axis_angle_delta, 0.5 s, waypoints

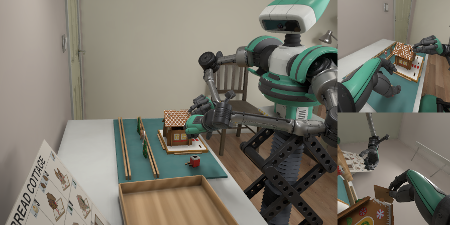R 434 -19 978, 92 31 -24, 2 56 83, 0, tips 15 41 125, 24 55 125, 6 56 125, -10 43 56, -22 42 51. L 451 166 959, -34 -51 -79, -74 66 -11, 42, tips 14 -19 125, 24 -75 125, 7 -75 125, -10 -40 66, -21 -39 60. Base. Camera 788 1154 1387, -20 -93 -32, -98 20 5

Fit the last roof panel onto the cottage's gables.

right position: -0.6 0.4 -1.2; rotation: 0.48 -0.34 0.81 2.8; thumb: 0.1 1.0 -0.3; index: -0.1 -0.5 -0.2; middle: 0.0 -0.5 -0.3; ring: 0.0 -0.1 0.0; little: 0.0 0.0 0.0
left position: 0.0 0.0 0.0; gripper: 4.1; thumb: 0.0 0.0 0.0; index: 0.0 0.0 0.0; middle: 0.0 0.0 0.0; ring: 0.0 0.0 0.0; little: 0.0 0.0 0.0
base: 0.0 0.0 0.0
